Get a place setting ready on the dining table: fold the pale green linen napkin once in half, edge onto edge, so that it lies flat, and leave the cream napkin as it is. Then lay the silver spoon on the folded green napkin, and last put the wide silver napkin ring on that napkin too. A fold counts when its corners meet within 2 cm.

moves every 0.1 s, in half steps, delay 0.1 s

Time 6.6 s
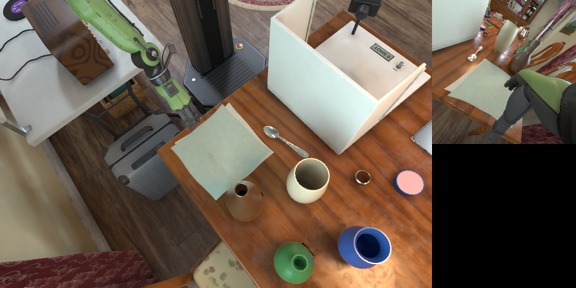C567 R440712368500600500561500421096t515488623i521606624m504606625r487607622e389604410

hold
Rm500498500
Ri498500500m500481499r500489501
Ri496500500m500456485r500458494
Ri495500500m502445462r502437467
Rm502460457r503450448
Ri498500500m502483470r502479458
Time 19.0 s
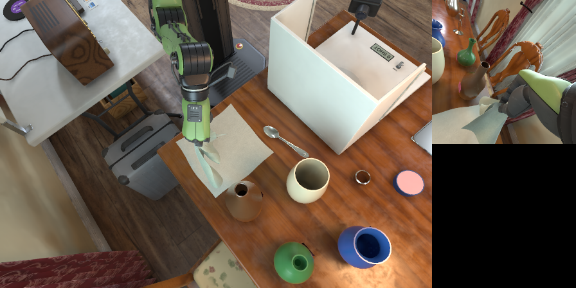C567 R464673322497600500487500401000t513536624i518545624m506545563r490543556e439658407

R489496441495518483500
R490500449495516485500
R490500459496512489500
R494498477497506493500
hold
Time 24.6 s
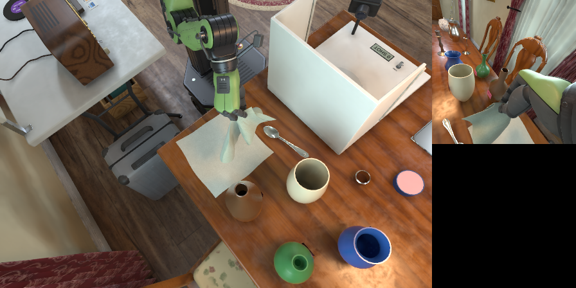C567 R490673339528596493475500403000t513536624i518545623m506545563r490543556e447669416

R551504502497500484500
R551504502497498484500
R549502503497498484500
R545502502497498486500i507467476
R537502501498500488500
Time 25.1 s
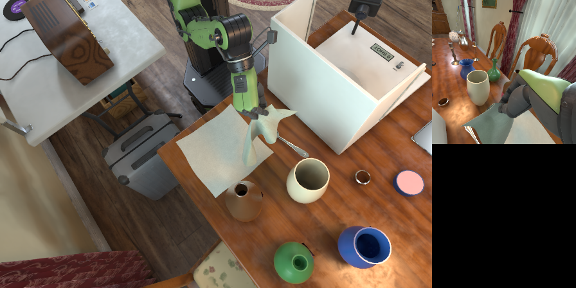C567 R504673340541591491476501403000t513536624i518544623m506545563r490543556e453671419

R527502501498500490500
R513502502
R504500501
hold
hold
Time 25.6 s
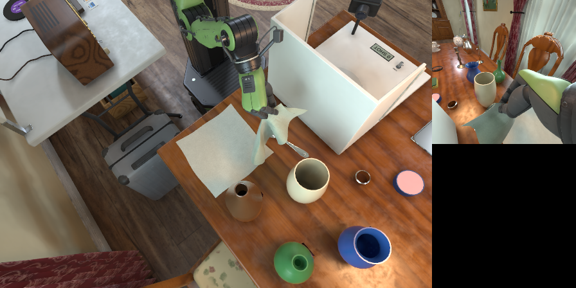C567 R509674340546588490477501403000t513536624i518544623m506545563r490543556e456671420

hold
hold
R498500498
hold
hold
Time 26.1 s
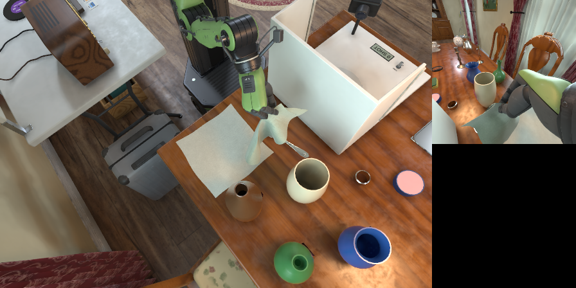C567 R509674340545589490477501403000t513536624i518544623m506545563r490543556e456671420

R500498500
hold
hold
hold
hold
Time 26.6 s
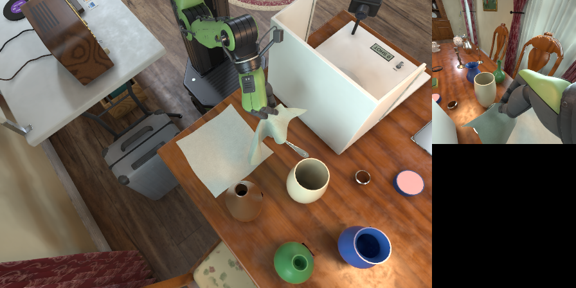C567 R509674340545589490477501403000t513536624i518544623m506545563r490543556e456671420

hold
hold
hold
hold
hold
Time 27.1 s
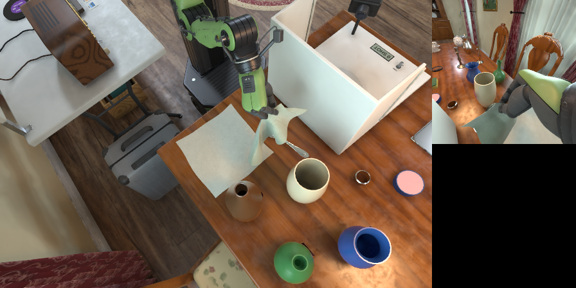C567 R509674340545589490477501403000t513536624i518544623m506545563r490543556e456671420

hold
hold
hold
hold
hold
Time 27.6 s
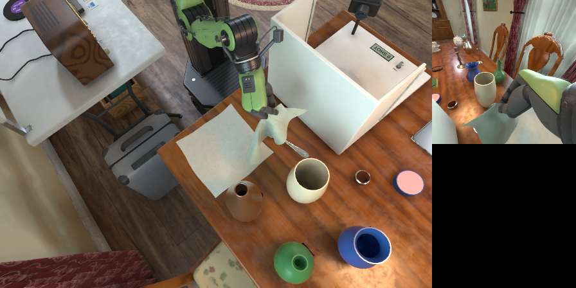C567 R509674340545589490477501403000t513536624i518544623m506545563r490543556e456671420

hold
hold
hold
hold
hold
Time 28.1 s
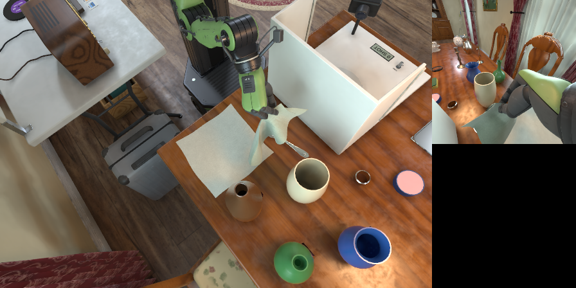C567 R509674340545589490477501403000t513536624i518544623m506545563r490543556e456671420

hold
hold
hold
hold
hold
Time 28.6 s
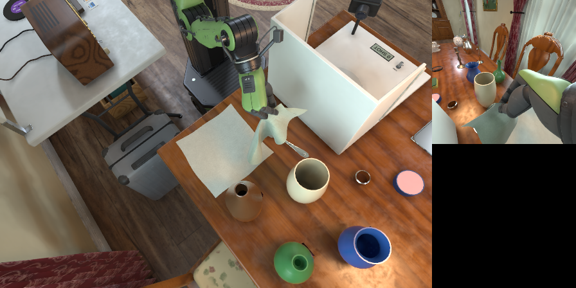C567 R509674340545589490477501403000t513536624i518544623m506545563r490543556e456671420

hold
hold
hold
R498504500
R486518501497498507500
R474536503496494513500
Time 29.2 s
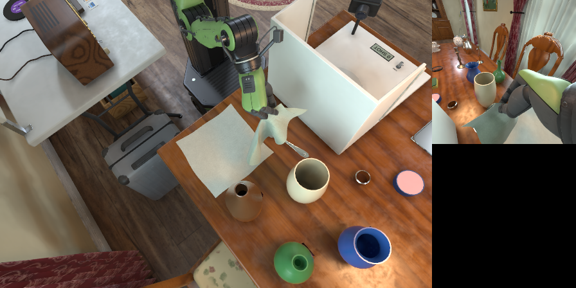C567 R509674340545589490477501403000t513536624i518544623m506545563r490543556e456671420

R464552505495492515500
R460560506495490517500
R456562506494488520500
R456560506494486522500
R455556509492484524500
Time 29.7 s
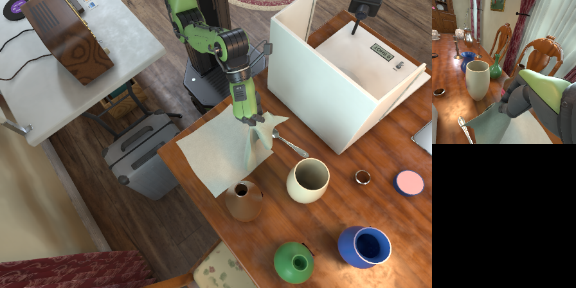C567 R499687341533594489485494401000t512536624i518544623m506545563r490543556e448678424

R453550509488480525500
R455544509487478527500t508539480
R457538508487478527500
R457536508486478525500
R457538508484478523500
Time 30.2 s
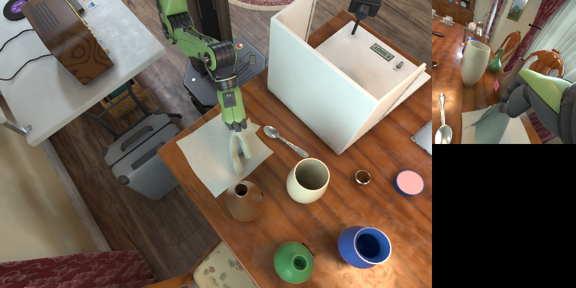C567 R486700343513598484506483402000t511537624i518544623m506545563r490543556e436684430

R455540509482478522500t513534482i506470478
R453540509479478518500t515524487i504483486
R451540511477478517500t509513493i501494496
R451540511476478515500
R451542509476478511500i502492494
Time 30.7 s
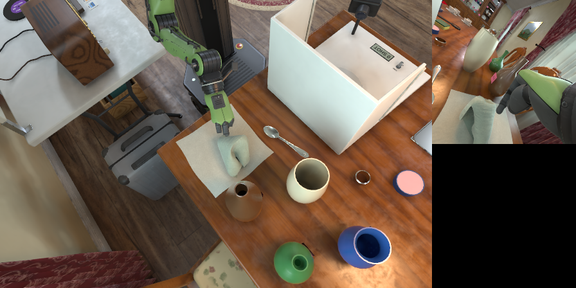C567 R474711345499594467531469410000t509559614i522524612m506547562r490543556e421689438

R449542510475476509500t508512493i502492494
R449542512476476505500i502492493
R453540509480478500500
R454538507483480497500t506508496i501495496m500499499r500500499
R456536506483480495500t505501500i500505504m500500498r500501498
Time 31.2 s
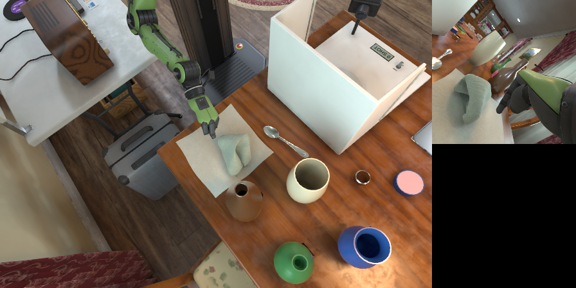C567 R460722346503585448551454427000t512560614i522524611m506547563r490543556e401688447

R456536506485480495500t503494503i498511508m500501498
R456534506485480497500t503487506i498518511m500501498r500501498
R458534506485482497500t502481507i498521511m500499499r500501499
R458536506487484496500m500497501r500499502
R459536508487486496500m500496503r500498504
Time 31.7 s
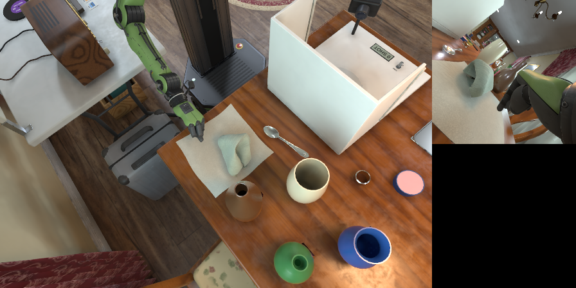C567 R449731348516577438560443445000t510551618i519536620m506548562r490544554e391684450

R459534508487488498500m500497504r500498505
R461532508487490498500i501509504m500499504
R467526506489494498500t503493503i501509504r500500502
R482514503493496497500r500500502
Rt503494502i501508503
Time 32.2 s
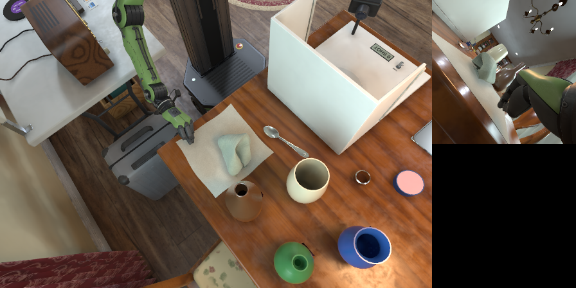C567 R439739349524569432564436458000t509545620i520541622m506544567r490542559e391684450

hold
Ri501506502m500499501
R500500500t502495501
hold
R502488500t502492502i502509503
R506466497502498502500t502482503i501520506m500500503r500499502
R511450496507498497500t501472503i501534506m500500505r500499505
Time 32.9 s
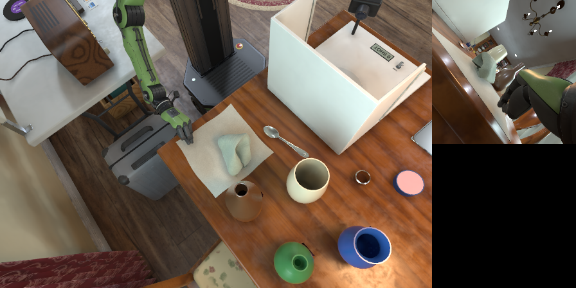C567 R438739349525568431564435459000t509542620i520542623m506543568r490542560e391684450

R516444497516500489500t501475502i499532503m500500505r500499505
R520450496521506482500t502484500i498524499
R519462494522508477500t502494500i498513497
R519474494522510475500t502499500i498505497m500500501
R517478493522512475500i497501498
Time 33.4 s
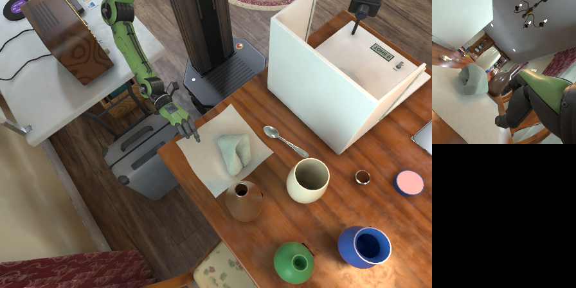C567 R443727349532574441555435448035t512512623i520580628m506543574r490540566e384678448

R517478493522512475500t501501501
R517478495522514475500t501500501
R517478495522514475500i499499500
R517480495519514474500t501500500
R517480495519514474500t502501500i499499499
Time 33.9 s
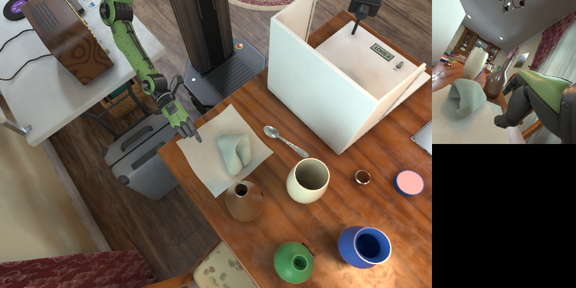C567 R447721348543577452533437429035t514512624i516581626m506543574r490540566e384677447

R517480495519514474500t501501500
R515480495520514476500
R515480495518514476500
R517480495517514474500
R518482497517516474500
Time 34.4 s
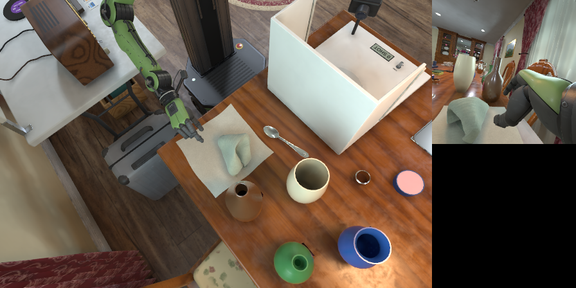C567 R452716346555573459509446416034t515513624i515580625m506543574r490540566e385677446

R518482497517516474500
R516480497517516474500
R516482497517514474500
R516484497515514475500
R513486495512512479500
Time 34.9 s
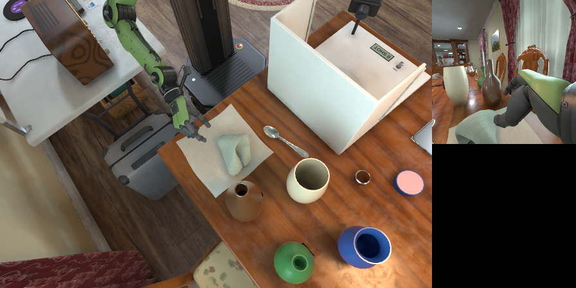C567 R457710346566565462485462409034t515513624i515580625m506543574r490540566e387679445

R509488496509510484500
R506492499506506491500
hold
hold
hold
